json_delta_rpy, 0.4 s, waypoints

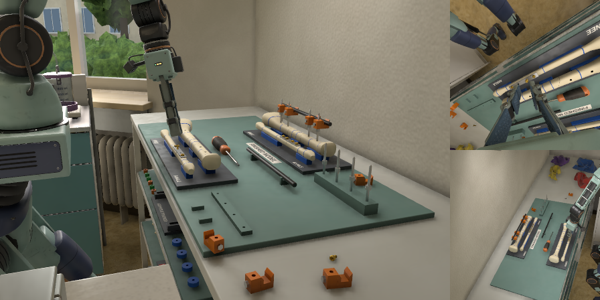R 344 123 116, 14 -21 -97, 32 93 -15, 24. Base. Camera 130 -842 357, 32 90 -29, 94 -34 0

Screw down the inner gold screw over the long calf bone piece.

{"arm": {"position": {"x": 2.5, "y": -1.9, "z": -13.3}, "rotation": {"roll": 11.8, "pitch": 7.8, "yaw": 9.9}}, "base": {"forward": -0.1, "left": 0.1, "turn_left": 0.0}}
